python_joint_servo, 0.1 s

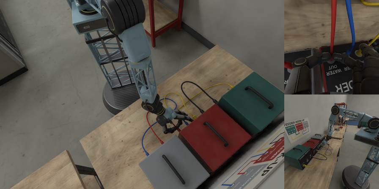R joints -19 70 -1 99 -41 -28 -49, 756 309 939, 40 44 -80, -42 87 27, 1, tips 0 -14 158, 30 94 176, 0 11 162, -30 94 176. Torso joints 836. Base. Camera 1019 142 1952, -47 1 -88, 22 97 -11
arm.servo_j([-0.330, 1.221, -0.026, 1.730, -0.713, -0.496, -0.861])
arm.gripper.move(0.001)
arm.move_thumb(0.000, -0.014, 0.158)
arm.move_index(0.030, 0.094, 0.176)
arm.move_middle(0.000, 0.011, 0.162)
arm.move_ring(-0.030, 0.094, 0.176)
torso.move(0.836)
base.move(0.000, 0.000, 0.000)

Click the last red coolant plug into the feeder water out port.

arm.servo_j([-0.330, 1.223, -0.026, 1.732, -0.711, -0.497, -0.862])
arm.gripper.move(0.000)
arm.move_thumb(0.000, 0.000, 0.149)
arm.move_index(0.030, 0.095, 0.176)
arm.move_middle(0.000, -0.014, 0.145)
arm.move_ring(-0.030, 0.095, 0.176)
